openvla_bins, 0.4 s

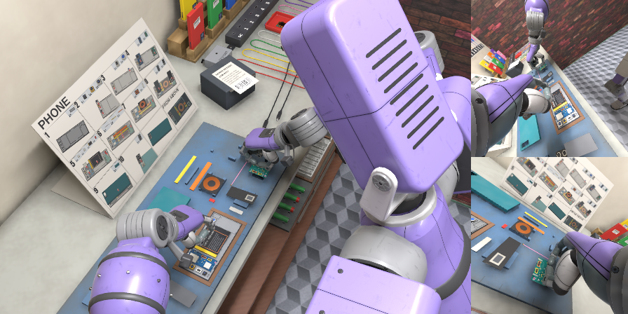R 55 20 1298, -3 61 79, -85 -43 30, 0, tips 18 36 107, 20 54 108, 6 44 66, -10 41 58. L -93 185 1051, -1 65 76, -47 66 -58, 0, tips 33 -78 94, 29 -109 121, 5 -40 64, -10 -38 59. Base. Camera 1057, 0 -63 -78

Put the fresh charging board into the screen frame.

128 126 126 128 128 128 0 128 128 128 128 128 128 128 129 126 128 129 127 128 128 128 128 128 128 0 128 128 128 128 128 128 128 128 128 128 128 128 128 128 128
